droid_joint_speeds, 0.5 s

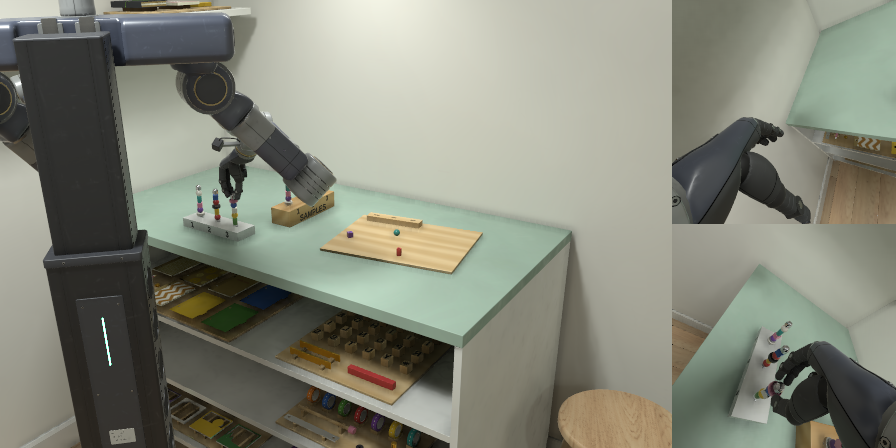R joints 78 43 -85 101 54 -65 -16, 472 -250 124, 0 -1 -100, 86 52 0, 20, tips 15 30 124, 24 65 125, 6 65 125, -10 40 66, -21 39 59. L joints -44 41 52 112 -24 -98 -24, 495 182 246, 0 0 -100, -100 0 0, 96, tips 15 12 123, 21 -106 124, 4 -106 125, -13 -107 122, -28 -104 102. Torso joints 661. Base. Camera -1255 -245 683, 92 -15 -36, -17 -98 -2

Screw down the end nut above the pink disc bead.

[-0.60, 0.45, 0.25, -0.86, 1.23, -0.60, -2.05, 0.79, 0.000, 0.000, -0.001, 0.000, -0.001, 0.000, 0.000, 0.000, 0.001, 0.002, 0.000, 0.001, 0.000, 0.000, 0.000, 0.00, 0.00, 0.00, 0.00, 0.00, 0.00, 0.00, 0.00, 0.000, 0.000, 0.000, 0.000, 0.000, 0.000, 0.000, 0.000, 0.000, 0.000, 0.000, 0.000, 0.000, 0.000, 0.000, 0.000, 0.000, 0.000, 0.000]
